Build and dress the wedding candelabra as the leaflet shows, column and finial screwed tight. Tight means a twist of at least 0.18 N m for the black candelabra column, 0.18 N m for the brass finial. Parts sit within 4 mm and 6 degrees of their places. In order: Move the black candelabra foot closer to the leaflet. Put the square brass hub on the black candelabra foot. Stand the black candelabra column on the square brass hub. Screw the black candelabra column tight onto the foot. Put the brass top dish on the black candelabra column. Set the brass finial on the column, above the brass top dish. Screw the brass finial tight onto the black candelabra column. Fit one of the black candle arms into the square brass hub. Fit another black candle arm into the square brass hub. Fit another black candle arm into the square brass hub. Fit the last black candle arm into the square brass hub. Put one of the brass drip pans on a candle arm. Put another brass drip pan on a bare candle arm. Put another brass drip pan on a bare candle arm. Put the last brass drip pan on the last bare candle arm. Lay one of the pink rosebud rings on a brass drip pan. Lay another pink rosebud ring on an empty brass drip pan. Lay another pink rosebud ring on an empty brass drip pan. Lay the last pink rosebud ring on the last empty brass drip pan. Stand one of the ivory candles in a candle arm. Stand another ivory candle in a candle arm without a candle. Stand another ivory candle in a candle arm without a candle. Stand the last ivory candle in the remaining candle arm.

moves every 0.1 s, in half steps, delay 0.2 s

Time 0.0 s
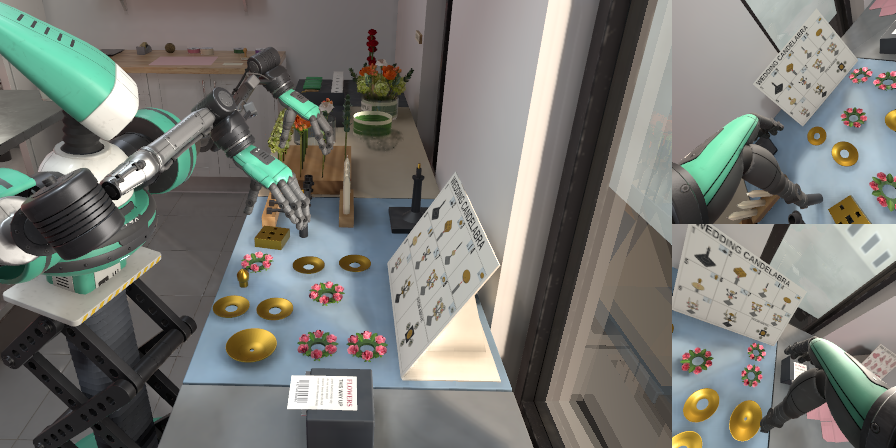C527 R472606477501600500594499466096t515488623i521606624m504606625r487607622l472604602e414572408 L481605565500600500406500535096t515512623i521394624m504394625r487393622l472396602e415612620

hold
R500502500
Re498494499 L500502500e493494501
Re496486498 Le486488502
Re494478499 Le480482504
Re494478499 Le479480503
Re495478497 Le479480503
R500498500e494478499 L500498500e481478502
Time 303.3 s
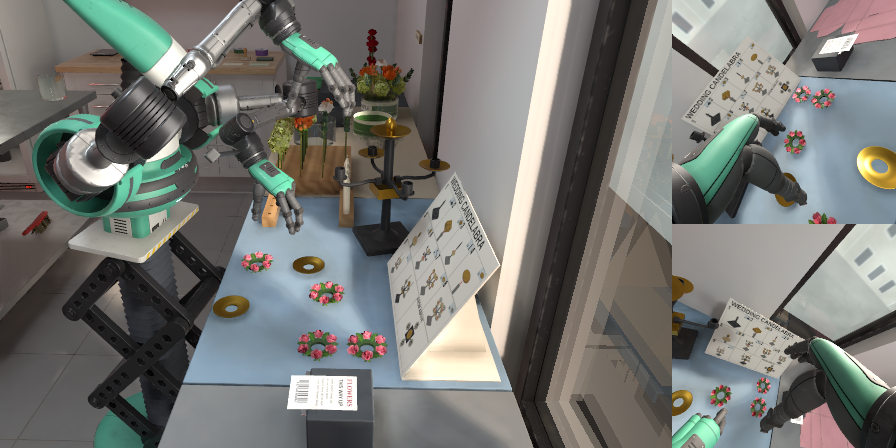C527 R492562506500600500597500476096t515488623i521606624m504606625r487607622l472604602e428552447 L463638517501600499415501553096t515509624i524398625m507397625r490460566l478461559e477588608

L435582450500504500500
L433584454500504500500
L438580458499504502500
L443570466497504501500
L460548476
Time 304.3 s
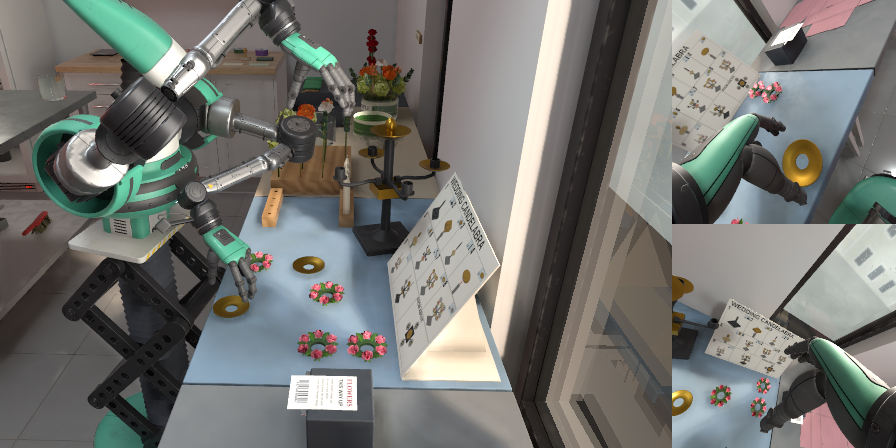C527 R492562506500600500597500476096t515488623i521606624m504606625r487607622l472604602e428552447 L441666502500600500418501557096t515509624i524398625m507397625r490460566l478461559e476604580

L501514498e499500497
L501532498e497506496
L500544500
L500544500
L500538500
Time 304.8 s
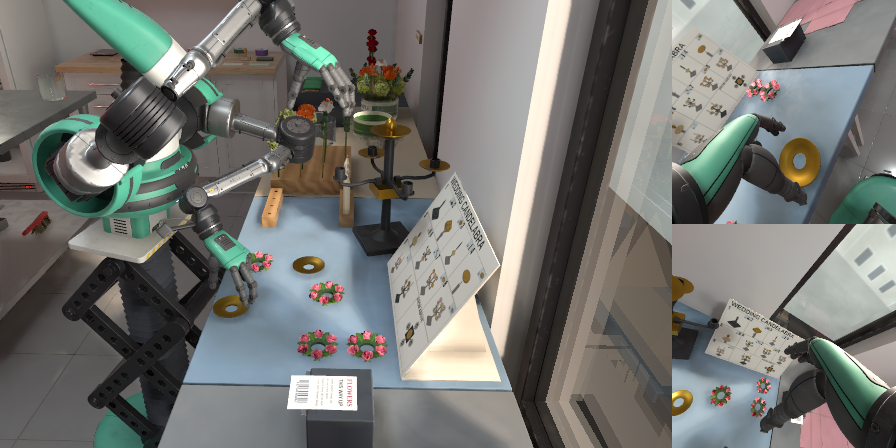C527 R492562506500600500597500476096t515488623i521606624m504606625r487607622l472604602e428552447 L441672501500600500418500557096t515509624i524398625m507397625r490460566l478461559e475606579

L502528501
L500516500
hold
hold
hold
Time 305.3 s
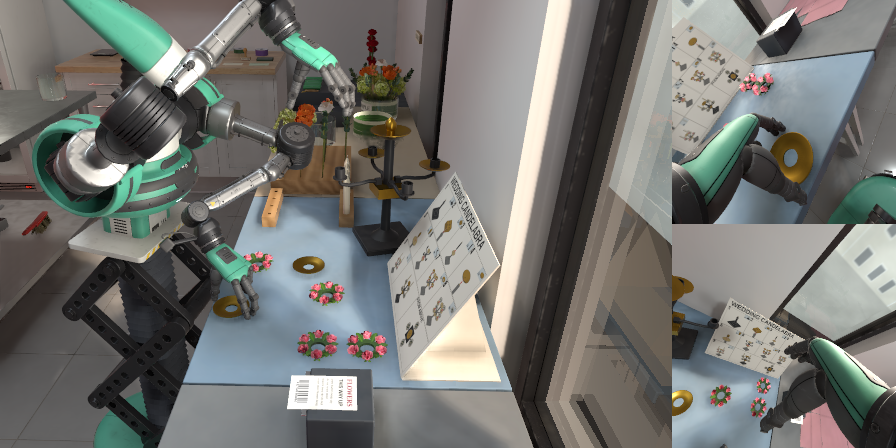C527 R492562506500600500597500476096t515488623i521606624m504606625r487607622l472604602e428552447 L441678501501600499418501557096t515509624i524398625m507397625r490460566l478461559e474609579

Lt500497500i500503500m500504500
Lt500491500i500508500m500509500
Lt500487500i500512499m500513500
Lt500493501i500504500m500503501
Lt500493501i500501500m500504501r500500499l501500499
Lt500490501i499503501m500504500r500500497l501499497
Li499506500
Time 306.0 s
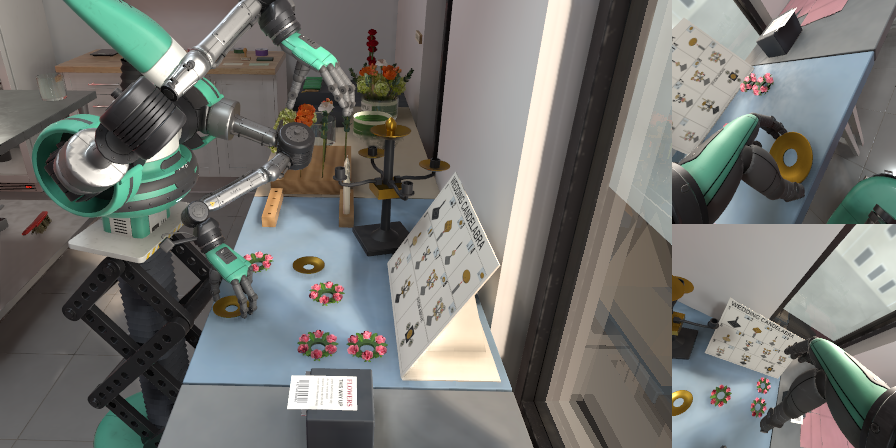C527 R492562506500600500597500476096t515488623i521606624m504606625r487607622l472604602e428552447 L441678501501600499418501557079t515501624i524408625m507406625r490460566l478461559e474609579

Lr500500497
Lm500504500r500500497l500500498
Lt501490501i500505501l500500498
Lr500500497l500500498
L499500502r500500497l501499498
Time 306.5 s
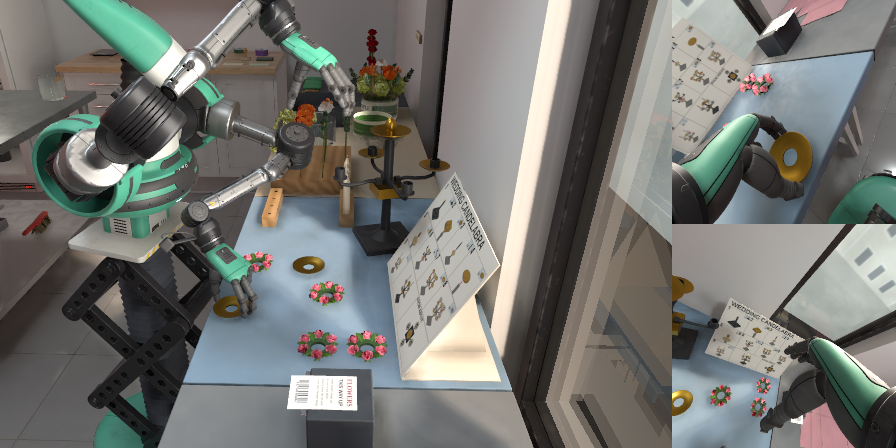C527 R492562506500600500597500476096t515488623i521606624m504606625r487607622l472604602e428552447 L441678501500600500418500557078t515500624i524408625m506407625r490460561l479460556e474609579

L501488503
L505470504500498500500r500499498l500499498
L514448518498488499500e511474514
L524432536498478499500e513470529
L538424554500466500500i499506500m500504500r499499499l500499498e513472542
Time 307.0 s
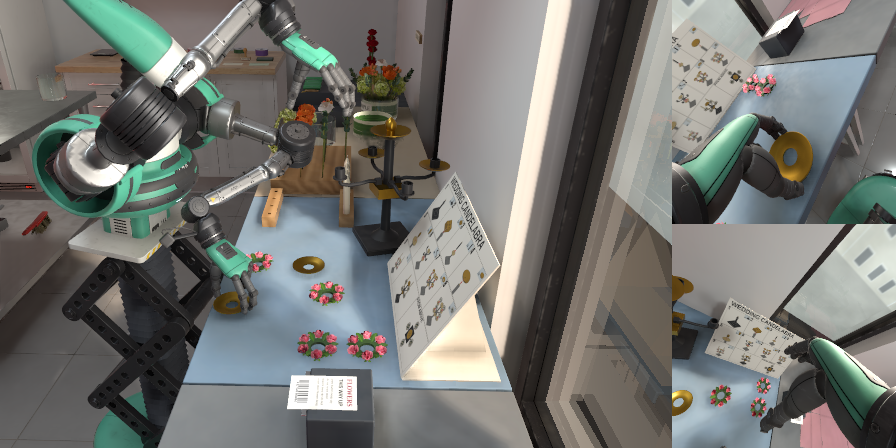C527 R492562506500600500597500476096t515488623i521606624m504606625r487607622l472604602e428552447 L442672503500600499416501554077t515499625i524407626m506407625r491459558l479459552e475607581

L548422566500456500500e509474549
L552424572501446498500e511462546
L553426573501442498500r500499499e510432538
L553428573501440498500e508408538
L554428576501440498500e499398542
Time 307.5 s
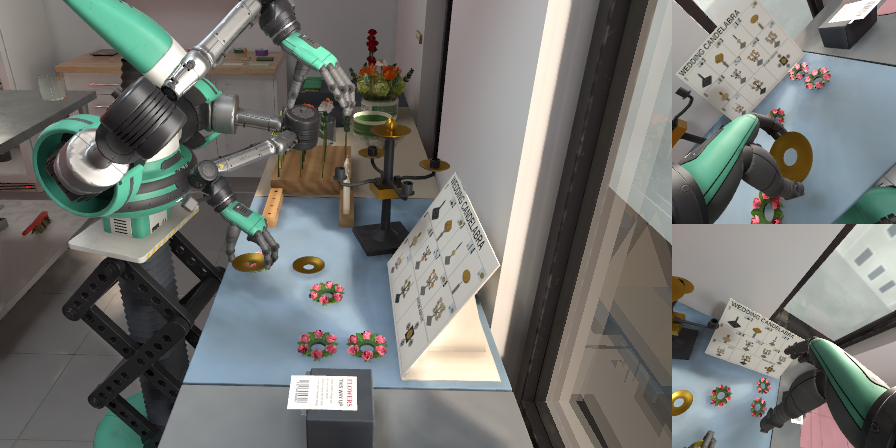C527 R492562506500600500597500476096t515488623i521606624m504606625r487607622l472604602e428552447 L452655517501600499402501522077t515499625i524408625m506407625r490459557l478458551e478600590

L556430576501440498500e490394548
Re498498499 L556432576501442498500e482396556
L557434579503446499500e469396563
L557434579503454499500e459404571
L557434579503466499500e447412581
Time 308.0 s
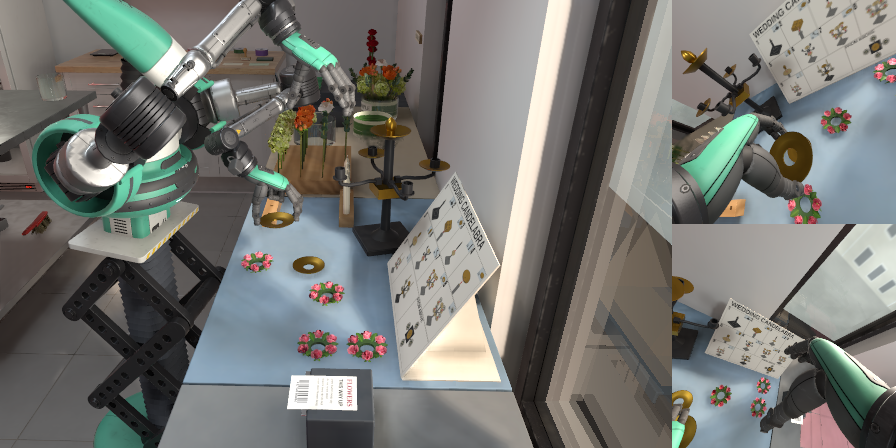C527 R492562506500600500597500476096t515488623i521606624m504606625r487607622l472604602e428552447 L468635539503600499406503466077t515499625i524408625m506407625r490458556l478458551e475570606

L559438580503478499500e435422586
L561438581e433450596
L560440583500496500500e440490600
L560444583e446516596
L561446584e449526586
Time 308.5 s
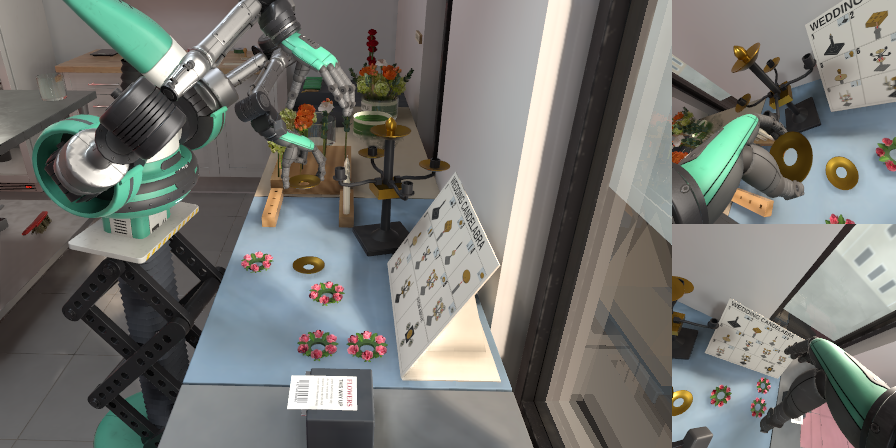C527 R492562506500600500597500476096t515488623i521606624m504606625r487607622l472604602e428552447 L482621557504600500413503451077t515499625i524408625m506407625r490458556l478458551e463555625

L562454586e451536576
L561464584e457540566
L552490572e467540549
L538514554
L522518528t499491500r500499500
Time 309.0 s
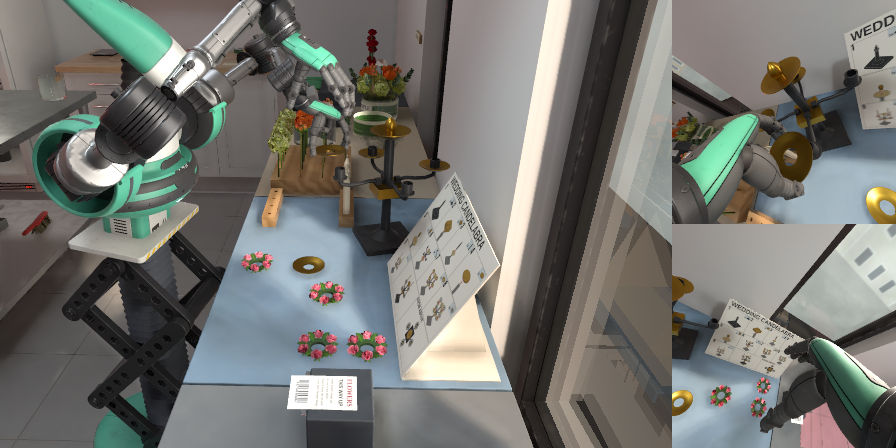C527 R492562506500600500597500476096t515488623i521606624m504606625r487607622l472604602e428552447 L499610581503600500413503450077t515499625i524408625m506407625r490458556l478458551e448565649

hold
L501500498
hold
hold
hold
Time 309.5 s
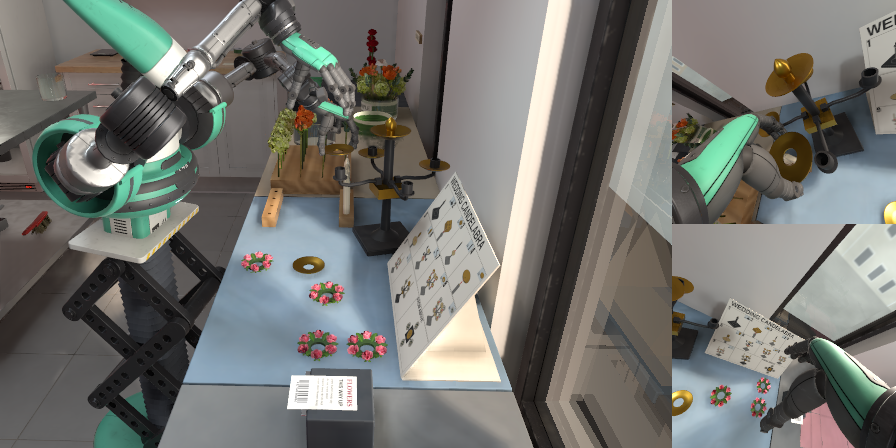C527 R492562506500600500597500476096t515488623i521606624m504606625r487607622l472604602e428552447 L502612584504600500413503450077t514499624i524408625m506407625r490457556l478458551e447568651

L496506480503500490500t501490501
L494514457505500480500
L492522443506500474500
L494524444505500476500
L496524462503500484500e528480460
L499522484
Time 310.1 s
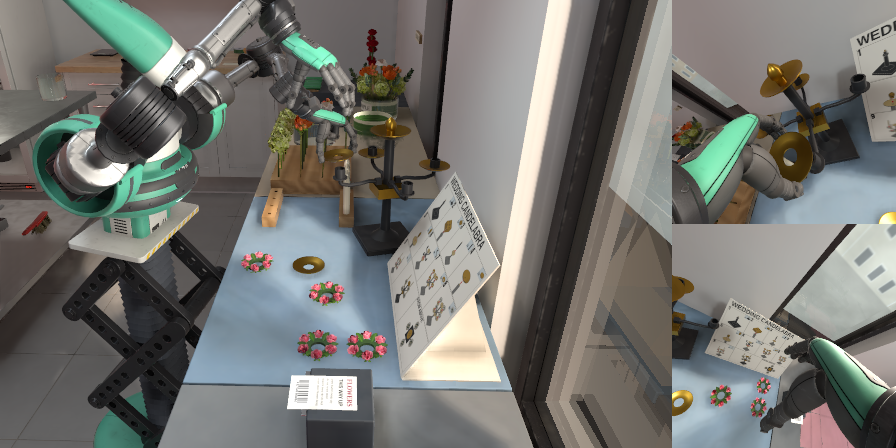C527 R492562506500600500597500476096t515488623i521606624m504606625r487607622l472604602e428552447 L501616576517598504415517451077t514499624i524408625m506407625r490457556l478458551e454563643

L503514499
L503506504
L505500503t502491501
L506500501499500502500
L506500501497500510500
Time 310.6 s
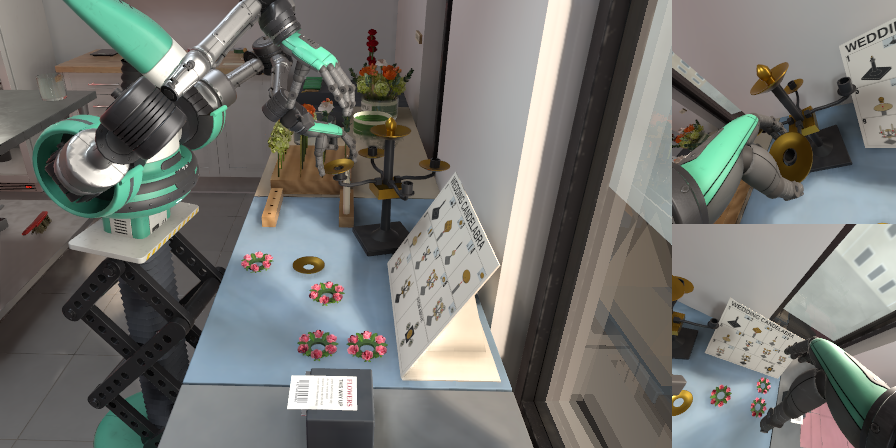C527 R492562507500600500597500476096t515488623i521606624m504606625r487607622l472604602e428552447 L502619573522597505416521451077t514499624i524408625m506407625r490457556l478458551e456562641

L506502501495500520500
L505502503494500526500
L505504503495500524500
L502504501495500515500
hold
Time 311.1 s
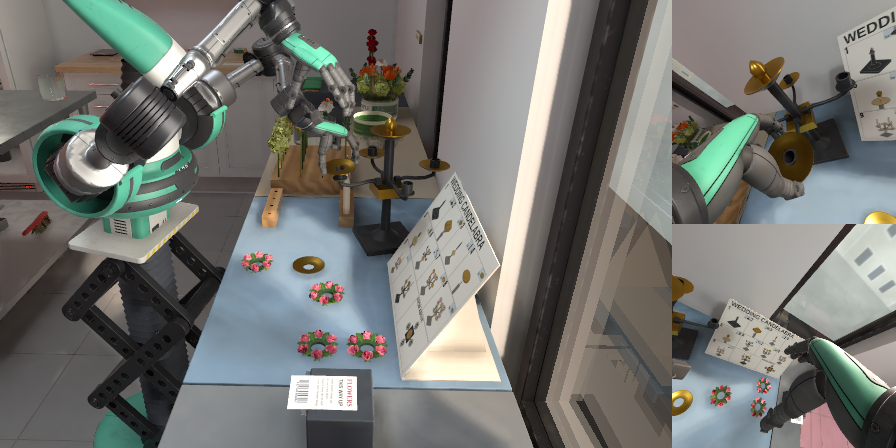C527 R492562506500600500597500476096t515488623i521606624m504606625r487607622l472604602e428552447 L503620573510599502414510450077t515499625i524408625m506407625r490457556l478458551e455564642

L500498500500500500500
hold
Lt499491500
hold
L500502500
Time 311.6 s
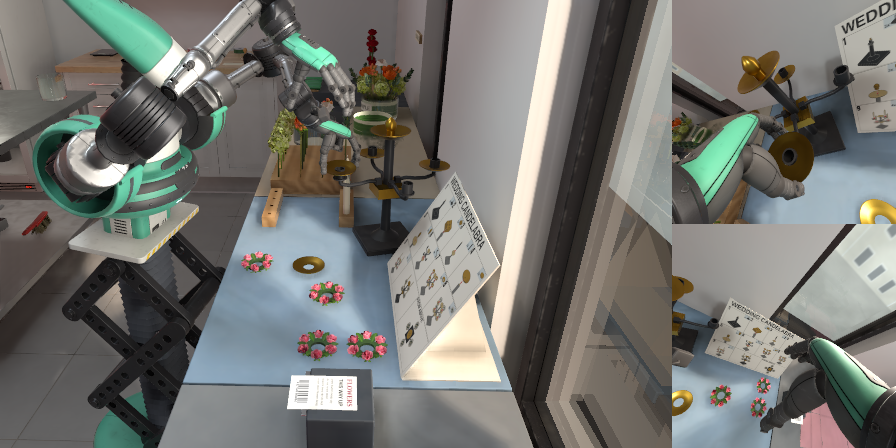C527 R492562506500600500597500476096t515488623i521606624m504606625r487607622l472604602e428552447 L503620573504600500413503450077t515499625i524408625m506408625r490457556l478458551e455564642

L498510499
L498520499
L500522500
L500520500
L498512499
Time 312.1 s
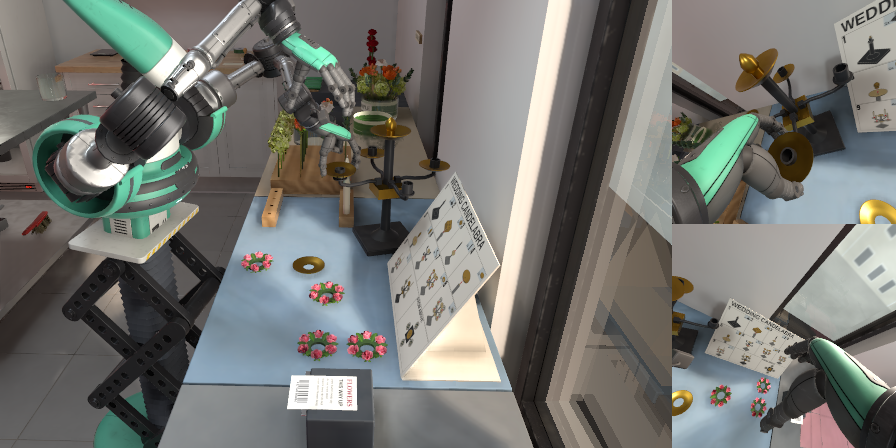C527 R492562506500600500597500476096t515488623i521606624m504606625r487607622l472604602e428552447 L503623573504600500414504450077t514499624i524408625m506407625r490457556l478458551e456565642

hold
hold
Lt501493501i500505501m500503501
Lt500498500i500502500m500501500
Lt500501500i500499500m500499500
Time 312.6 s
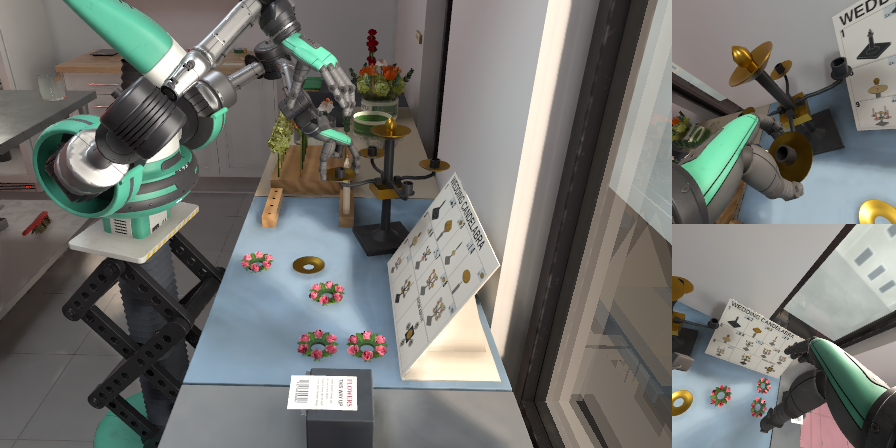C527 R492562506500600500597500476096t515488623i521606624m504606625r487607622l472604602e428552447 L503625573504600500413504450077t514499624i524407625m506407625r490457556l478458551e456566642

L500500500t500502500
Lt500502500i500498500m500498500
Lt500502500i500498500m500498500
Lt500505500i500495500m500495500r500501501l500501501
Lt501507500i499496501m500493500r500502504l501503503
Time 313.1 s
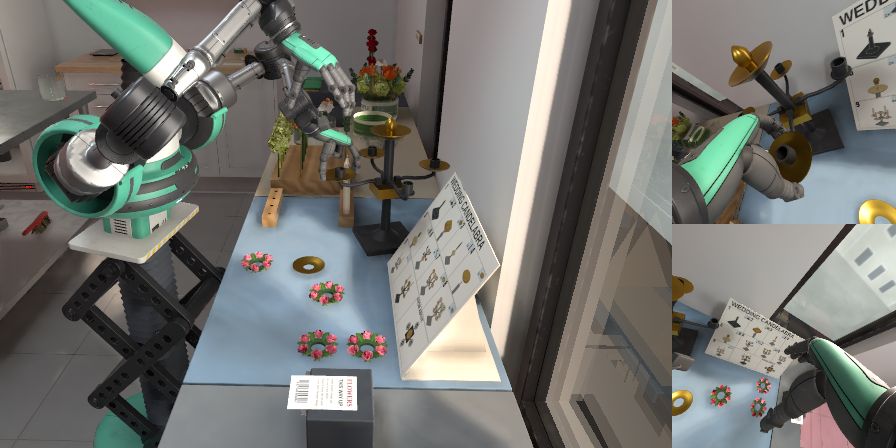C527 R492562506500600500597500476096t515488623i521606624m504606625r487607622l472604602e428552447 L503625573504600500413504450082t514502624i524405625m506405625r490457556l478458551e456566642

Li499496501r500501503l500501504
Li500497500r500501507l500501503
Lr500501505l500501505
Lr500501505
Ll501500504
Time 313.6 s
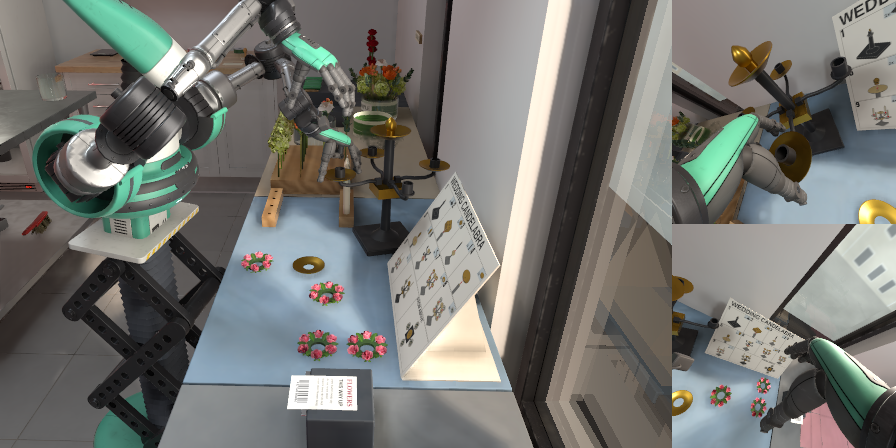C527 R492562506500600500597500476096t515488623i521606624m504606625r487607622l472604602e428552447 L503625573504600500413504450095t515509624i523399626m506398625r490459562l478460554e456566642

Lr500500502l501500502
hold
L500496500l500500501
L500482500
L498468495500502500500e495484496
L497464465500506500500e509470473
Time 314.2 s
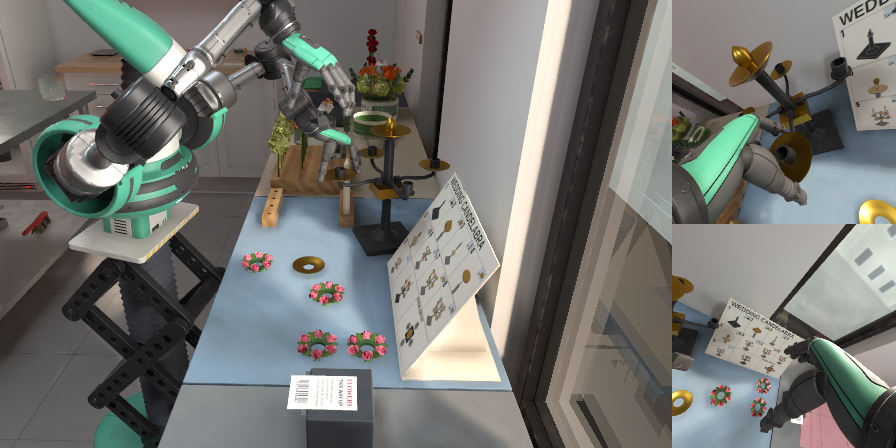C527 R492562506500600500597500476096t515488623i521606624m504606625r487607622l472604602e428552447 L503625573504600500413504450094t515509624i524401626m506398625r490460566l479461559e456566642

L496470431501510503500e526464448
L499492406501512503500e541470426
L501520398499512502500e546484416
L494548408499510502500e544496419
L483570425499508502500e540510428
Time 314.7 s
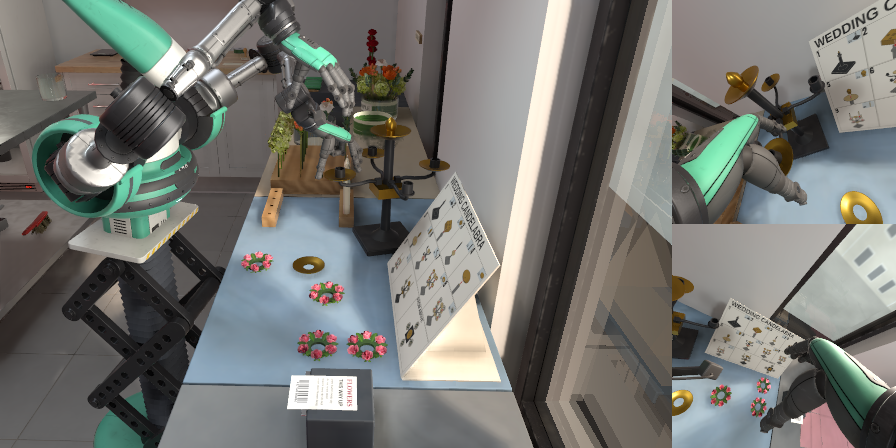C527 R492562506500600500597500476096t515488623i521606624m504606625r487607622l472604602e427552447 L503620556503600501410503457094t515509624i524401626m506398625r490460566l479461560e463558628

L470586447498506499500e534522441
L460594463498504499500e529528450
L454596480e526534461
L452596490499500502500e524538465
L451596505499498502500e520542472
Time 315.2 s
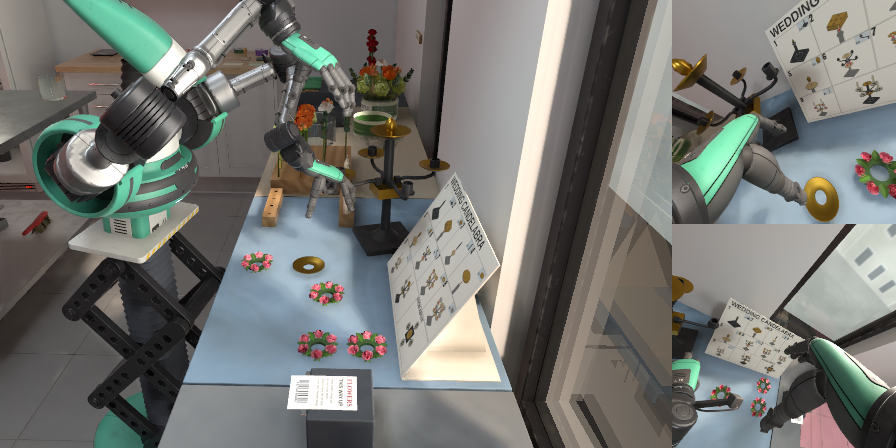C527 R492562506500600500597500476096t515488623i521606624m504606625r487607622l472604602e428552447 L495642543502600500408502461094t515509624i524401626m506398625r490460566l479461560e472564612

L451594514499496502500e518540477
L458582522499494502500
L467564522499494502500
L481538515
hold
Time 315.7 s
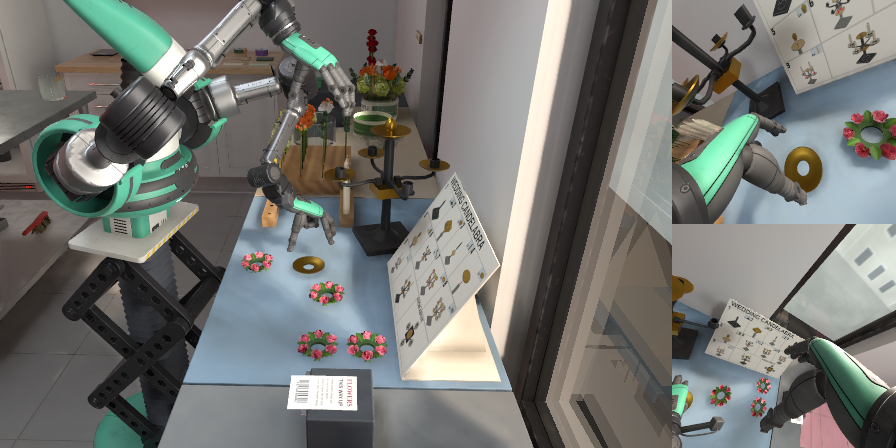C527 R492562506500600500597500476096t515488623i521606624m504606625r487607622l472604602e428552447 L484664546501600500409500458094t515509624i524401626m506398625r490460566l479461560e476574607

L499500502
hold
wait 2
L502514501
L502532501
L501542498e507534490
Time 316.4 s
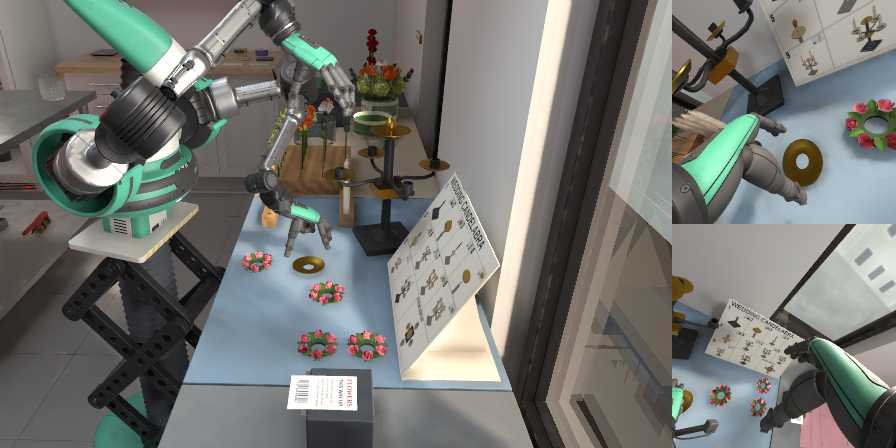C527 R492562506500600500597500476096t515488623i521606624m504606625r487607622l472604602e428552447 L483666547500600500409500457094t515509624i524401626m506398625r490460566l479461560e476576607

L501542498e506546496
L500538500e505546504
L499528502e502536505
L500516500e501520503
hold
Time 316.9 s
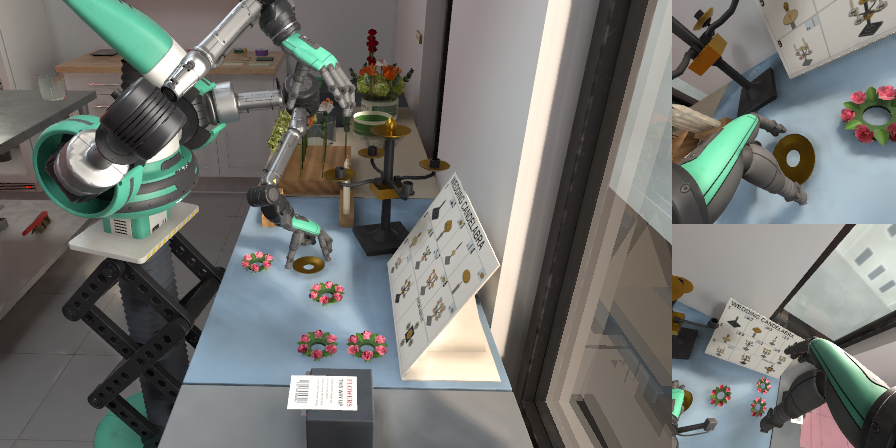C527 R492562506500600500597500476096t515488623i521606624m504606625r487607622l472604602e428552447 L483676547500600500409500457094t515509624i524401626m506398625r490460566l479461560e478586606

Li500496499
hold
Lt500497500m500503500
Lt500491500i500505499m501509500
Lt500487500i500510500m501513500
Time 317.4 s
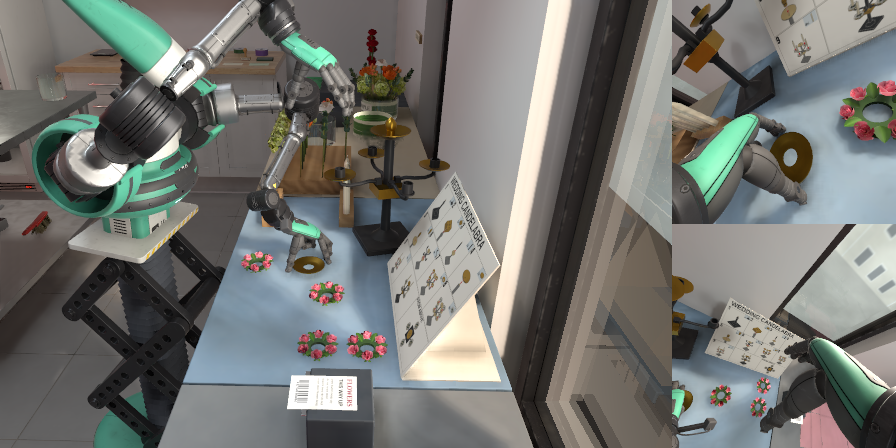C527 R492562506500600500597500476096t515488623i521606624m504606625r487607622l472604602e428552447 L483678547501600500410501457096t515509624i524398626m506398625r490460566l479461560e478587606

Lt500489500i500510500m500512501
Lt500494500i500504500m500506501
Li500499500m500501501
L497502501t500493501i500502500m500503500r500500499l500500499
Lt500488501i500504500m500505500r500500497l500500497
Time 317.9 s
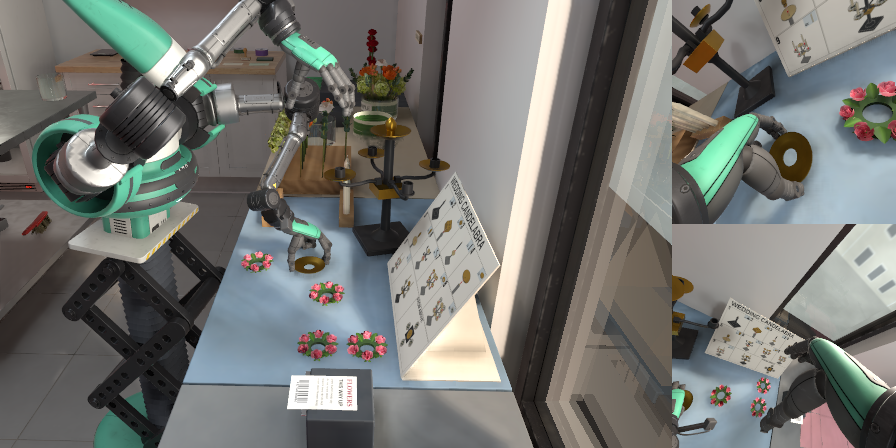C527 R492562506500600500597500476096t515488623i521606624m504606625r487607622l472604602e428552447 L483677547501600500409501458078t515500624i524407626m506406625r490460566l479461560e478587606

Lm500506500l501500497
Lr500500497
Li500504501r500500497l501499497
hold
Lr500500497
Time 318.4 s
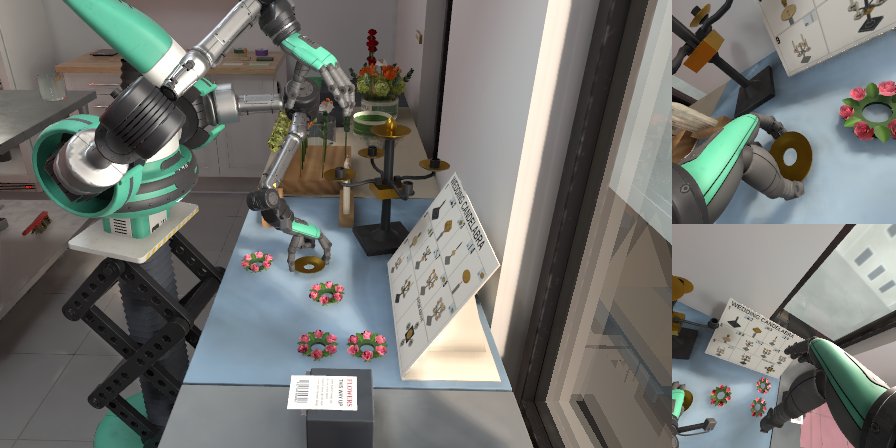C527 R492562506500600500597500476096t515488623i521606624m504606625r487607622l472604602e428552447 L483677547501600500409501458077t515499624i524407625m507406625r490460563l479461557e478587606

L500500500r500500497l500500498
L500488500
L501472498t500490500r499499497l500500498
L505448485500506500500
L512428475502514501500
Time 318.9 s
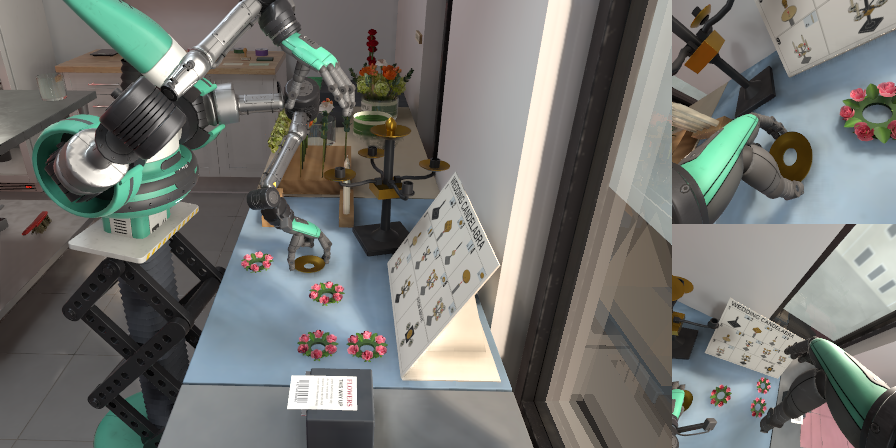C527 R492562506500600500597500476096t515488623i521606624m504606625r487607622l472604602e428552447 L483676547500600500409500458077t515498624i524407626m507406625r491460559l479460553e478586607

L524412469502524501500i499505500r500499499l500499499e490444511
L534404472502532501500e486440524
L544402479502536501500e479442539
L552404490502538501500r500499499l500499499e474452552
L556414499502538501500e473464556
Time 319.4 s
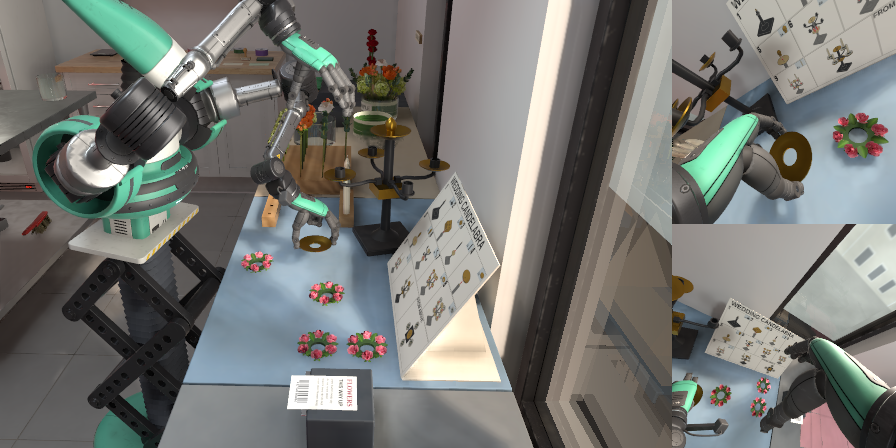C527 R492562506500600500597500476096t515488623i521606624m504606625r487607622l472604602e427552447 L490653540500600501402500479077t515499624i523407625m507406625r490458557l478459551e474572612

L561416503500538500500e471474559
L568416507500538500500e471480555
L572418513502536501500e473484547
L575422519502532501500
L580426524502526501500
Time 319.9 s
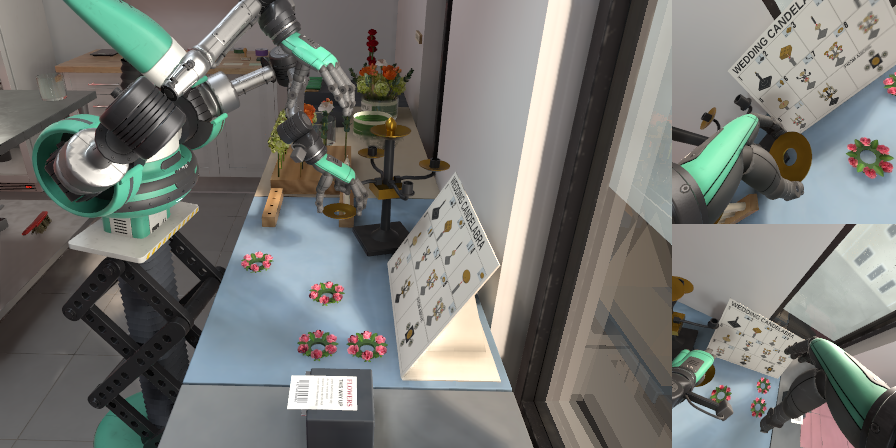C527 R492562506500600500597500476096t515488623i521606624m504606625r487607622l472604602e428552447 L505633540500600502400499509077t515499624i523407625m507406625r490458556l478458551e469566623

L583430527
L583434530500506500500
L586440533e499494497
L589448537e503492490
L593460541e507498486
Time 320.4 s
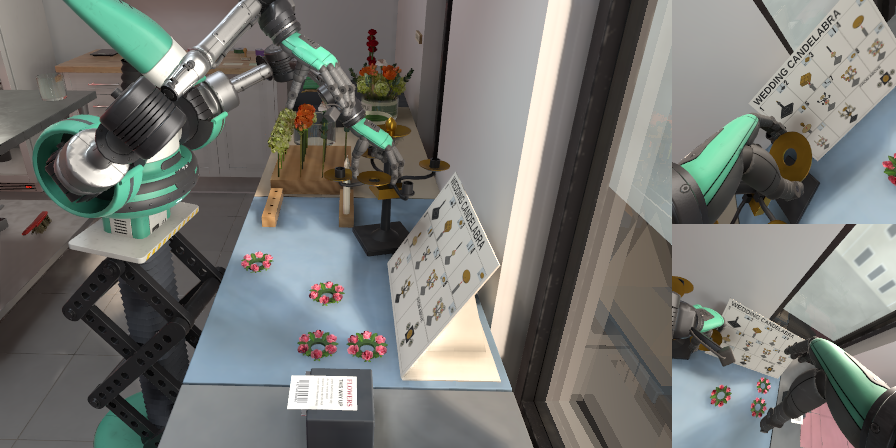C527 R492562506500600500597500476096t515488623i521606624m504606625r487607622l472604602e428552447 L526615547499600503403498524077t515499624i523407625m507406625r490458556l478458551e465565629

L592476540e511504481
L574506536
L552530526
L527528513
hold
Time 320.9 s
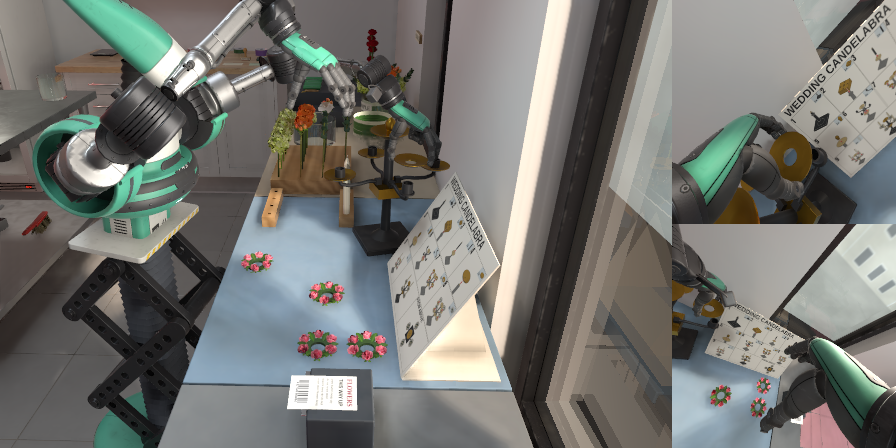C527 R492562506500600500597500476096t515488623i521606624m504606625r487607622l472604602e428552447 L548610557499600503403498524077t515499624i523407625m507406625r490458556l478458551e467565625

hold
hold
hold
L499500502
hold
